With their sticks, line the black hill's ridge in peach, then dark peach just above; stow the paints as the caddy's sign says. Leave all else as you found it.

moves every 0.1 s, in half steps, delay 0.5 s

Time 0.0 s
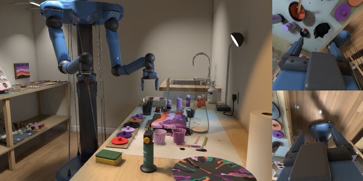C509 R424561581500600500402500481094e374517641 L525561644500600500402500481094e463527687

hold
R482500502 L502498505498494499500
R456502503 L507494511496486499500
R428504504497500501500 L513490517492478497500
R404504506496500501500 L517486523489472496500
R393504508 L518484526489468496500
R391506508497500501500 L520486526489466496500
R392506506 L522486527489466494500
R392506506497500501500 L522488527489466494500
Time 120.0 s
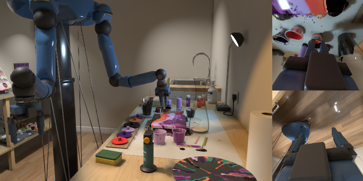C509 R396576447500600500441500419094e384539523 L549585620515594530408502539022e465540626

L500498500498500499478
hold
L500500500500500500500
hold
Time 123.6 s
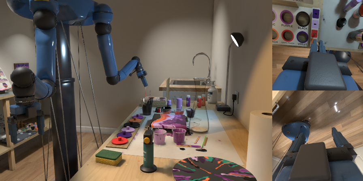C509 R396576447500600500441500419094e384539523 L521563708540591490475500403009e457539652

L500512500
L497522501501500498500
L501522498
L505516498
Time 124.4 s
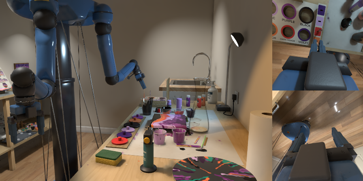C509 R396576447500600500441500419094e384539523 L519568710542590491478500402009e455540651

L500500500
hold
L500502500
L500512500
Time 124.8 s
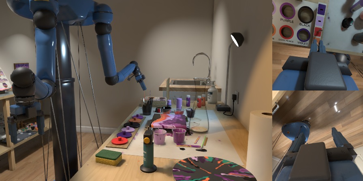C509 R396576447500600500441500419094e384539523 L520571709542590491478500402009e455540650

L500522500
L500528500
L500526500500500500515
L498516499
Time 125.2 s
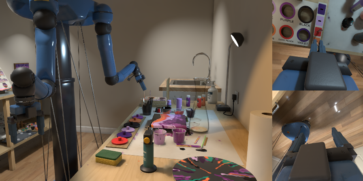C509 R396576447500600500441500419094e384539523 L520571709542590491478500402009e455540650

hold
L500500500
hold
hold
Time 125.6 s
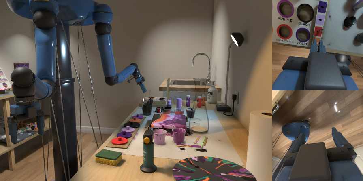C509 R396576447500600500441500419094e384539523 L520576710542590491478500402009e454540649

hold
hold
hold
L495476502
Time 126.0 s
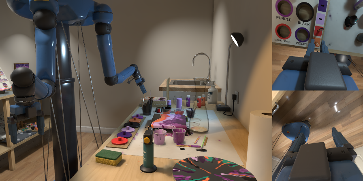C509 R396576447500600500441500419094e384539523 L520577709542590491478500402024e454541648

L489452500
L490448492500504500500
L493458478501510503510
L500472447503520503500
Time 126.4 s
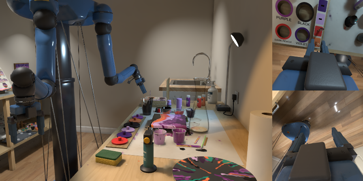C509 R396576447500600500441500419094e384539523 L520577709542590491478500402024e454541648

L507486415505528504500
L509498397506534506500
L511504391508538507500
L511508391509540505500
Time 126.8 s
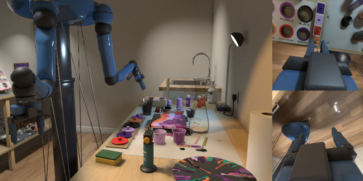C509 R396576447500600500441500419094e384539523 L518567707541591490475501403024e454540649

L510510391507540505500
L509510393507540505500
L509508393508540503500
L507508392508540503500
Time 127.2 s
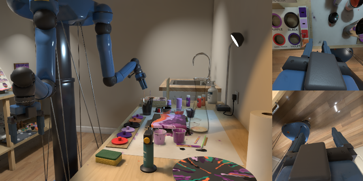C509 R396576447500600500441500419094e384539523 L520566687534593486452504412034e451542640

L505508391509542505500
L503506391509542503500
L501506392509542503500
L500504394508542503500
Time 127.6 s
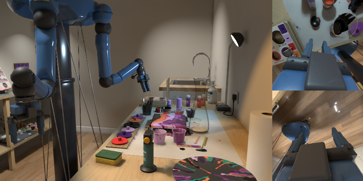C509 R396576447500600500441500419094e384539523 L522568666527595483430507428034e446542634

L498504393508542501500
L496506392508542501500
L494506392509542499500
L494504392509542499500
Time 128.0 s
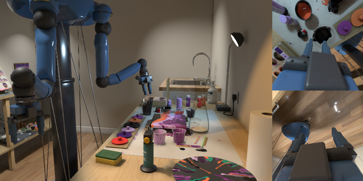C509 R396576447500600500441500419094e384539523 L523569642518597484412509454034e441542632

L492504393509544499500
L492504393510542497500
L492502393510542497500
L490502392510542497500
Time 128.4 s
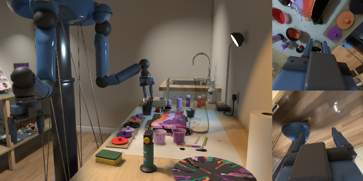C509 R396576447500600500441500419094e384539523 L522571615512598487401510489034e441542633

L490502392508542496500
L490502392508542496500
L492500393510542495500
L492498393510542495500
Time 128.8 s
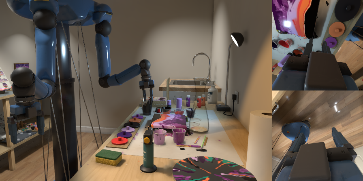C509 R396576447500600500441500419094e384539523 L520571595510599491402512518034e446542632

L490498392508542495500
L490498392506542494500
L490498392507542492500
L489498394507540492500
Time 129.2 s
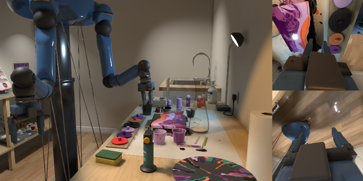C509 R396576447500600500441500419094e384539523 L518572571511599496413511549034e454541625

L490498392507540492500
L490500392508542490500
L492502393506542489500
L494506394503540491500
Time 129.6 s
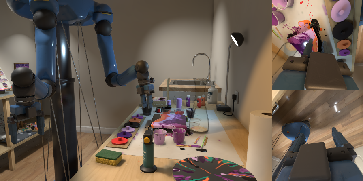C509 R396576447500600500441500419094e384539523 L516572548514599499434510575034e461538611

L496512399503538491500
L500522423503530492500
L504526453500518494500
L506518479499508497500
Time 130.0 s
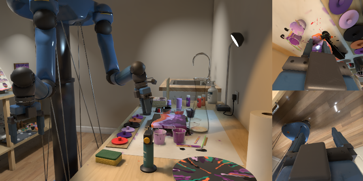C509 R396576447500600500441500419094e384539523 L513572524521598500461508592034e465532595

hold
hold
hold
hold
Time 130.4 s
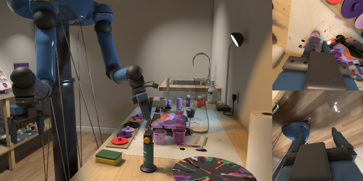C509 R396576447500600500441500419094e384539523 L513576505527596498486506599034e466523581

hold
L504514499500500500488
L511530500
L513536498
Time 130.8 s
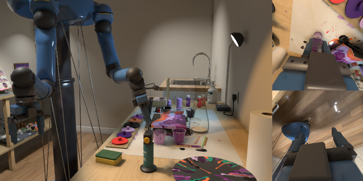C509 R396576447500600500441500419094e384539523 L513577503527596497488507599034e467521579

L511536498
L509534499
L509530499
L504518499
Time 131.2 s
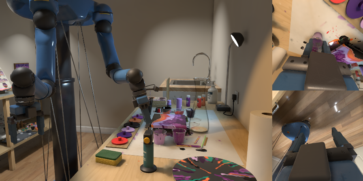C509 R396576447500600500441500419094e384539523 L514580503527596497488507599034e467521579

hold
hold
L499498502498500499478
hold
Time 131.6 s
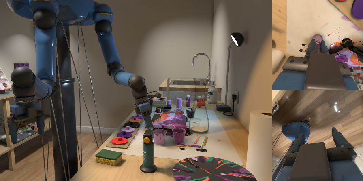C509 R396576447500600500441500419094e384539523 L517587503527596497488507599022e469519577

L500500500
hold
hold
hold
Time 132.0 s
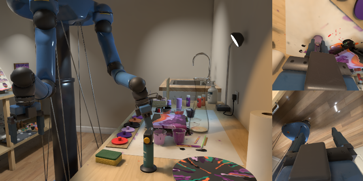C509 R396576447500600500441500419094e384539523 L517589503528596496488507599022e469519577

hold
hold
hold
hold
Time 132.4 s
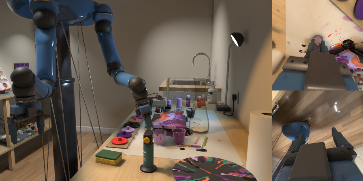C509 R396576447500600500441500419094e384539523 L517589503528596496488508599012e469519577

hold
L493476502
L486452503
L479436505
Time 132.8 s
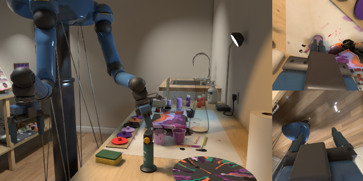C509 R396576447500600500441500419094e384539523 L517589503528596496488508599009e469519577

L478432507
L482438515501496503500
L491448526501488504500
L503464556497472508500
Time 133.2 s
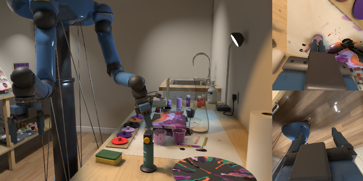C509 R396576447500600500441500419094e384539523 L516585503528596496488508599009e469520578

L514478586494458511500
L520488603491450512500
L525494609491448512500
L527500608490448511500
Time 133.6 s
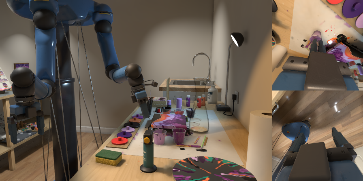C509 R396576447500600500441500419094e384539523 L512571505527596496486508599009e466523581

L528502606488450509500
L526502605488450509500
L526502605489452507500
L526502605490452505500
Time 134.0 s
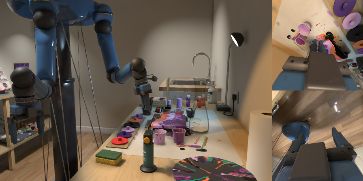C509 R396576447500600500441500419094e384539523 L515567524520598498455511589009e466529591

L526502605490454505500
L526500605490454505500
L526498605490454505500
L524498604490456503500
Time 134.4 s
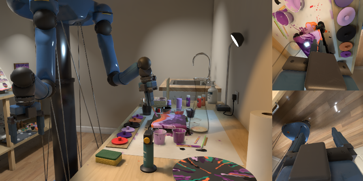C509 R396576447500600500441500419094e384539523 L521567547515599495425514564009e465536606

L524498604490458503500
L524498604490458503500
L522496604491456501500
L522494606491456501500
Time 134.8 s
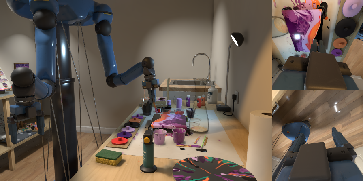C509 R396576447500600500441500419094e384539523 L526567570513599492407515533009e461540619

L522494606491458501500
L522494606491460501500
L519494607491460501500
L517494606491460501500
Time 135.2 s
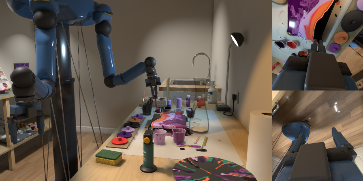C509 R396576447500600500441500419094e384539523 L532566596515598487401514495009e455542629

L516494608492460499500
L516494608490460498500
L516492608490460498500
L515492607492460497500
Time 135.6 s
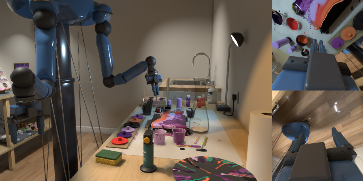C509 R396576447500600500441500419094e384539523 L536565617518597485406512467009e453542632

L514494609492462497500
L512494608491462497500
L511494610491460495500
L508496609493460495500
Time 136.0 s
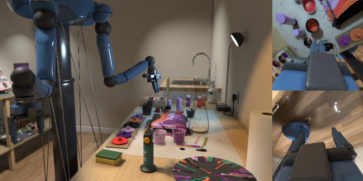C509 R396576447500600500441500419094e384539523 L539564640523596483421508439009e454542635

L508496609493462495500
L508500609494464494500
L506508606494466494500
L507514586496474494500
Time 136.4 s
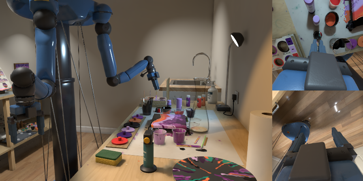C509 R396576447500600500441500419094e384539523 L542562664530594484442504418009e459541640

L506516560499484497500
L504512529
L501504509
L500500500
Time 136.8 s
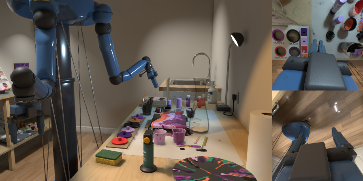C509 R396576447500600500441500419094e384539523 L543562688538592488468501405009e463539648

hold
L500500500
L502504511
L503508522
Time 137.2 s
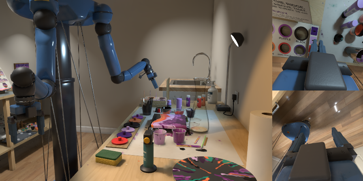C509 R396576447500600500441500419094e384539523 L544565700541591490478500403009e465538653

L501512522
L501514515
L504514506
L508512501
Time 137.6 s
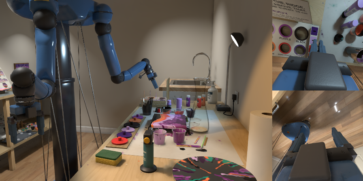C509 R396576447500600500441500419094e384539523 L544565700541591491478500403009e465538653

L504512499
L500508500
hold
L497502501
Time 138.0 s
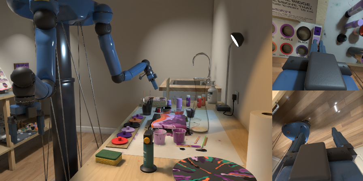C509 R396576447500600500441500419094e384539523 L545568704541591490478500403009e466537655

hold
hold
L501512498
L501524498
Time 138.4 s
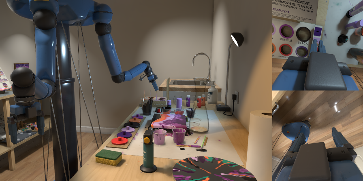C509 R396576447500600500441500419094e384539523 L545570704541591491478500403009e466537655

L500528500
L499526502500500500515
L500516500
L500504500
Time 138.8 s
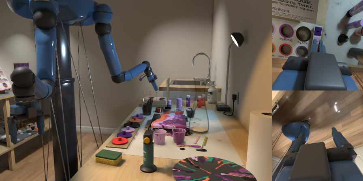C509 R396576447500600500441500419094e384539523 L545571704541591491478500403009e466537655

hold
hold
hold
hold
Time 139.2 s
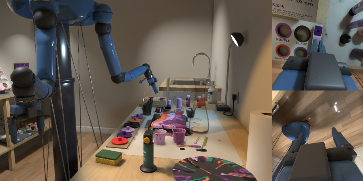C509 R396576447500600500441500419094e384539523 L545577704541591490477500403010e466537654

L494476500
L489454500
L489448494
L490456480501502498540
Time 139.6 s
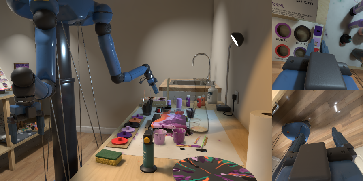C509 R396576447500600500441500419094e384539523 L545577704541591490478500403024e465537654

L493470449499504497540
L496482418499504497540
L500492400499506496540
L500500394498506495540
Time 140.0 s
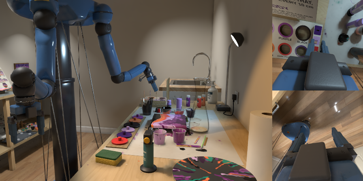C509 R396576447500600500441500419094e384539523 L544571704541591491478500403024e465537654

L501506392498506495540
L501508392498506495533
L500508394498506495500
L500508394498508495500
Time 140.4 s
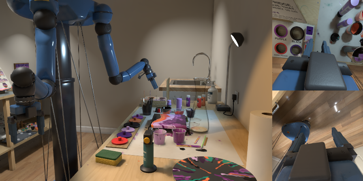C509 R396576447500600500441500419094e384539523 L543565687543590489474500403047e460540646

L503510393498508495500
L502510394498506495500
L500510394498506495500
L501508392497506497500
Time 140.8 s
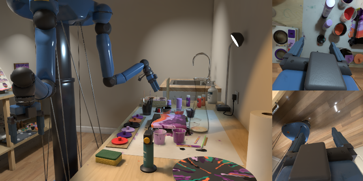C509 R396576447500600500441500419094e384539523 L543566666545588487471500404094e453542638

L501508392497506497500
L500510394496508494500
L502510394496508494500
L503510393498506495500
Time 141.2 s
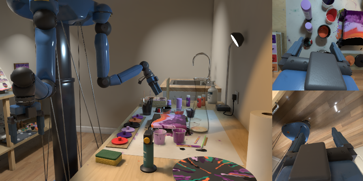C509 R396576447500600500441500419094e384539523 L543568643547587484466501406094e443542633

L503510393498506495500
L501510392497506497500
L501508392497506497500
L503510393498508495500
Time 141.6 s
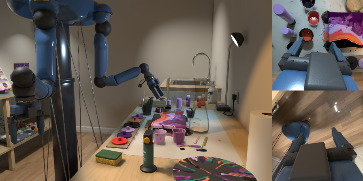C509 R396576447500600500441500419094e384539523 L543570619549585480462500408094e437542633

L503510393496508494500
L503508393495506496500
L500510394497506497500
L501510392498508495500
